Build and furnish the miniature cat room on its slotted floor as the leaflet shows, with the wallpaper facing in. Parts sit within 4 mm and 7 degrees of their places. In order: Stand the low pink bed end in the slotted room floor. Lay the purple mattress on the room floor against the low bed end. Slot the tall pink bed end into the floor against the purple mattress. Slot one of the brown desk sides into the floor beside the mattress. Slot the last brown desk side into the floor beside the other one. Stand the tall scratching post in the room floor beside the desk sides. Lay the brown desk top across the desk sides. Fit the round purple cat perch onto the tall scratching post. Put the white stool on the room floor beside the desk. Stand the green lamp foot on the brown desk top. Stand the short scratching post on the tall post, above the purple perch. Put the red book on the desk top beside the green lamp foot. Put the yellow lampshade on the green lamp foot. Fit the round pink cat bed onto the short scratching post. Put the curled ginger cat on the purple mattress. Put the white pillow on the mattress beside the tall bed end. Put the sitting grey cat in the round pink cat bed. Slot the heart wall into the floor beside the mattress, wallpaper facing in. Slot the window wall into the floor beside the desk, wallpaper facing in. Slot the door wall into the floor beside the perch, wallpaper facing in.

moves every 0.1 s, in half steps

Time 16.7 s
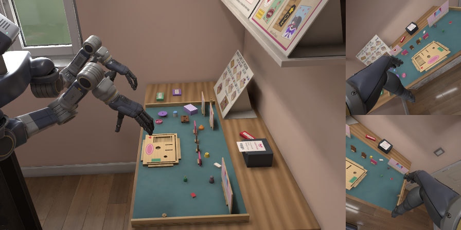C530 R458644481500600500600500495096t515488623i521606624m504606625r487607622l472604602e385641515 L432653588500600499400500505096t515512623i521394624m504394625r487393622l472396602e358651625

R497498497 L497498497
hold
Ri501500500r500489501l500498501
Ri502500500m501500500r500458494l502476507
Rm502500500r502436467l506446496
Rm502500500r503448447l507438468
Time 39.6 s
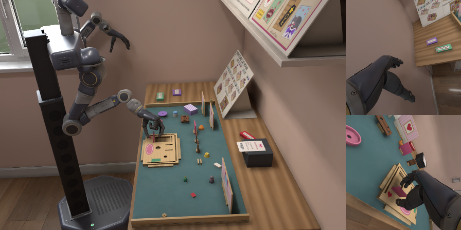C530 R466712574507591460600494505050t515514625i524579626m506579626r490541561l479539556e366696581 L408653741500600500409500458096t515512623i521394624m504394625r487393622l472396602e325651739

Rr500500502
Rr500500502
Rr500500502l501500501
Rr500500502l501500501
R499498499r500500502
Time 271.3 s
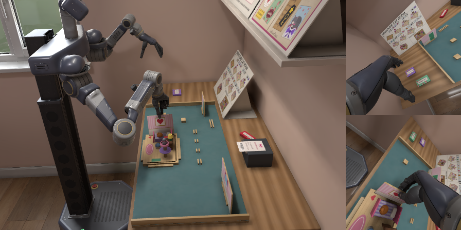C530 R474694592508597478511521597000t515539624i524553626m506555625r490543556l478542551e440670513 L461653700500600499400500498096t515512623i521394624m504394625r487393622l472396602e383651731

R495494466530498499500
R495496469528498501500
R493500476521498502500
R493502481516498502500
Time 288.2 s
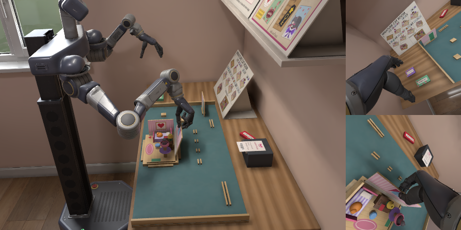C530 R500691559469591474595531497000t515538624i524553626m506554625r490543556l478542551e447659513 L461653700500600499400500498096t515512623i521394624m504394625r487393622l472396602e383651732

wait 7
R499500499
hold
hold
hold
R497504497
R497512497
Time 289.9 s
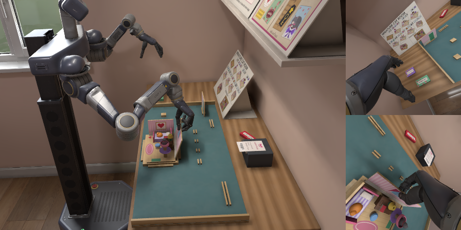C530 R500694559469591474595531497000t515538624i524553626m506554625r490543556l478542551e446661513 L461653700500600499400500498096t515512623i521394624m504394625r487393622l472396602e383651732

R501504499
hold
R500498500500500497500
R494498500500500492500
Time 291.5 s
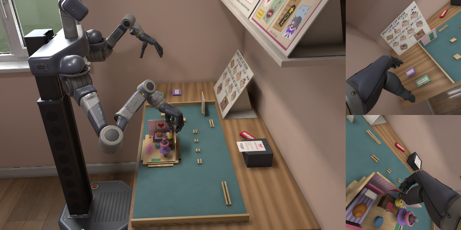C530 R493696559503597478600497500000t515538624i524553626m506554625r490543556l478542551e429670504 L461653700500600499400500498096t515512623i521394624m504394625r487393622l472396602e383651732

hold
hold
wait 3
R497500497
hold
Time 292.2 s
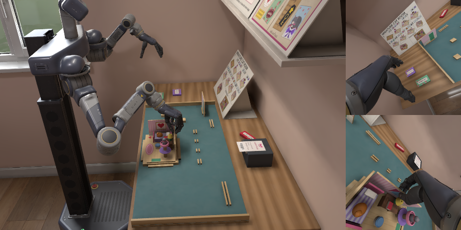C530 R492697559504598479600496500000t515538624i524553626m506554625r490543556l478542551e428671503 L461653700500600499400500498096t515512623i521394624m504394625r487393622l472396602e383651732

hold
R499502496t501512496i498492497m500495498
Rt500504499i499497499m500498499
Rt500499500i500501500m500501500
Rt500498500i500502500m500502500
Rt500497500i500503500m500504500
R499500499t500497500i500504500m500504500
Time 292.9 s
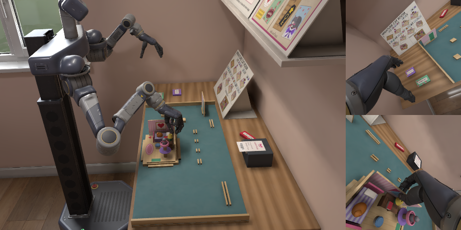C530 R492697558504598479600496500005t515536624i523555626m506556625r490543556l478542551e427671503 L461653700500600499400500498096t515512623i521394624m504394625r487393622l472396602e383651732

hold
Rt500499500i500504500m500502500r500498504l501498503
R497496500r500499503l501497504
R497488500m500501500r500498507l500499504
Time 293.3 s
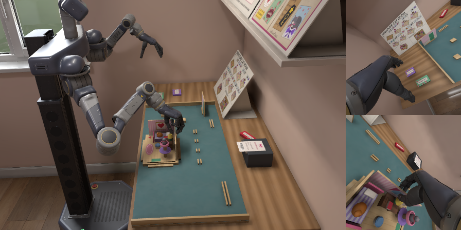C530 R492697558504598479600496500011t515534624i523560626m506559625r490542558l479540553e427671503 L461653700500600499400500498096t515512623i521394624m504394625r487393622l472396602e383651732

R499480499r500499504l500499502
R499476499l500500502
R497478500r500500502
R497484500r500500502l500500502
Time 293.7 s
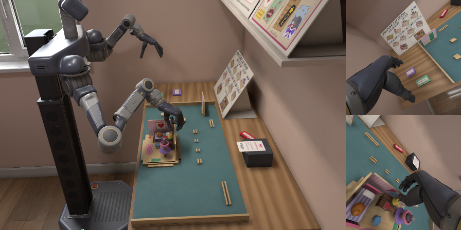C530 R492692558504598479600496500012t515534624i523560626m506560625r490541563l478540556e429670503 L461653700500600500400500498096t515512623i521394624m504394625r487393622l472396602e383651732

Rr500500502
Rr500500502l500500502
hold
R500498500t500497500i500503500m500503500r500499501
R503490509r500499501l501500501
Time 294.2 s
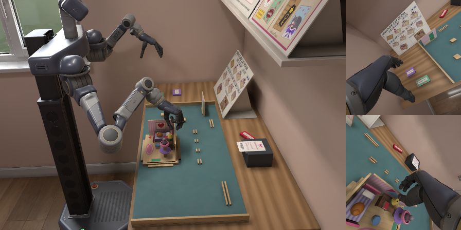C530 R492692558504598479600496500013t515533624i523561626m506560625r490541565l478540558e430669503 L461653700500600500400500498096t515512623i521394624m504394625r487393622l472396602e383651732

R508484520503500500500m500503500
R520482544507500502500
R531486567510500502500e558486544
R539492584511500500500e562486554
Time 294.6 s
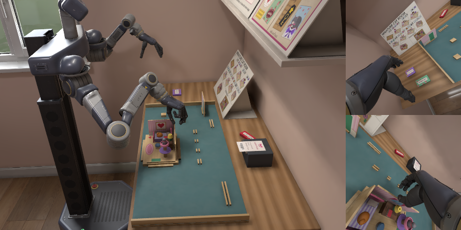C530 R497688568503599483600497500018t514531624i523563626m506563625r490540566l479540559e439667509 L461653700500600500400500498096t515512623i521394624m504394625r487393622l472396602e383651732

R542498590513500499500e557490562
R542498590514500500500e551492565
R542498590514500500500e545490565
R542500590514498500500e541490566
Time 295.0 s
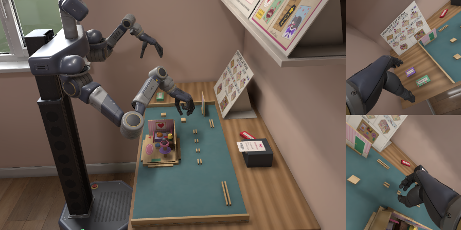C530 R505688586502600492600498500018t514531624i523563626m506563625r490540566l479540559e450665523 L461653700500600500400500498096t515512623i521394624m504394625r487393622l472396602e383651732

R542500590514498500500e537488567
R542500590513500499500e532488569
R543498592513500499500e528484570
R542500590514500500500e524484571
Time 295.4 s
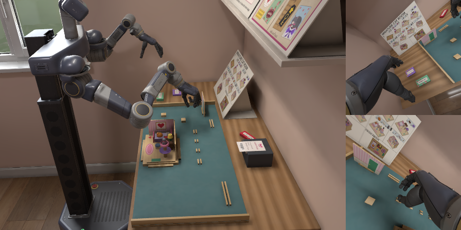C530 R515689606501600501600499500018t514531624i523563626m506563625r490540566l479540559e458661539 L461653700500600500400500498096t515512623i521394624m504394625r487393622l472396602e383651732

R542500590516500499500e520482573
R543500589516500499500
R543500589513500499500
R542498587513500499500
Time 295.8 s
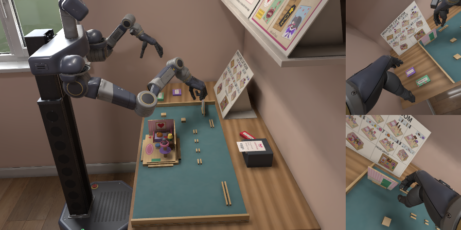C530 R525689630500599512600500500018t514531624i523563626m506563625r490540566l479540559e462657556 L461653700500600500400500498096t515512623i521394624m504394625r487393622l472396602e383651732

R539498582513500499500
R531498562510500499500
R522498543509500497500
R514498523
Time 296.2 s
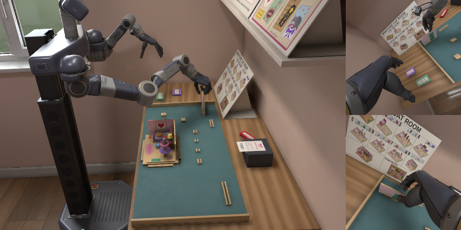C530 R532689644499598519600501500018t514531624i523563626m506563625r490540566l479540559e462652570 L461653700500600499400500498096t515512623i521394624m504394625r487393622l472396602e383651732

R507498510504500499500
hold
hold
hold
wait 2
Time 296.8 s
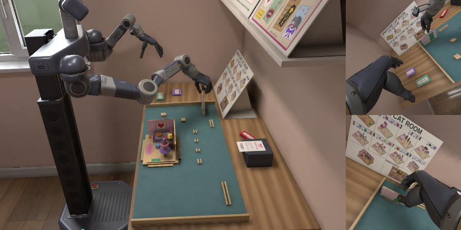C530 R534689647500598521600500500018t514531624i523563626m506563625r490540566l479540559e461652571 L461653700500600499400500498096t515512623i521394624m504394625r487393622l472396602e383651732

hold
hold
R497496497
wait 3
R499510499
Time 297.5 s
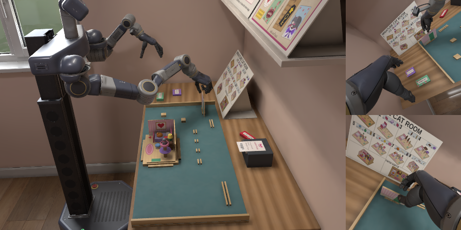C530 R533689647500598521600500500018t514531624i523563626m506563625r490540566l479540559e461652571 L461653700500600499400500498096t515512623i521394624m504394625r487393622l472396602e383651732

R501520499499498499500
R500530497
R499532499
R496528498e499506501
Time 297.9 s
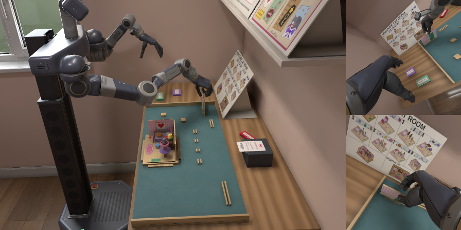C530 R534695647500598520600500501018t514531624i523563626m506563625r490540566l479540559e460654572 L461653700500600499400500498096t515512623i521394624m504394625r487393622l472396602e383651732

R497518497
R499508496
hold
hold
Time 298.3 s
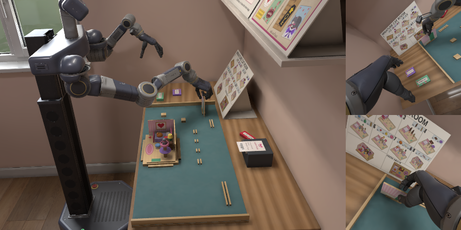C530 R534698646500598520600500501018t514531624i523563626m506563625r490540566l479540559e460655571 L461653700500600499400500498096t515512623i521394624m504394625r487393622l472396602e383651732

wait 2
Rt501504500i500495500m500496500
Rt501505500i500494500m500495500
Ri500494499
Rt500504500i500493499m500495500
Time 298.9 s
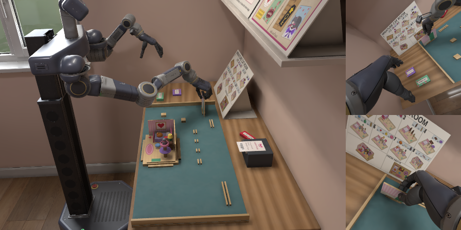C530 R534698647500598520600500501008t515535624i524557625m506559625r490540566l479540559e460655571 L461653700500600499400500498096t515512623i521394624m504394625r487393622l472396602e383651732

Rt500504500i500494500m500495500
Rt500504500m500495500
Rt500499500i500500499m500495500
Rt500503499i499497499m500499499
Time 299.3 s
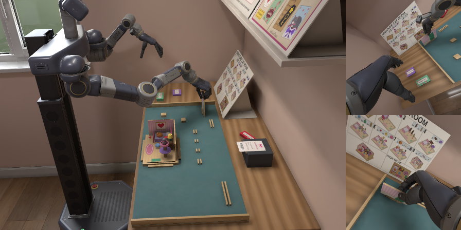C530 R534698647500598520600500501003t515536625i524554625m506554626r490540566l479540559e460655571 L461653700500600499400500498096t515512623i521394624m504394625r487393622l472396602e383651732

Rt501510497i499495498m500497498r500501498l500500499
Rt501517495i498492498m500496497r500500497l500500497
R499496499t502517494i498492497m500494497
R499490499i498490497m499493497r500500497
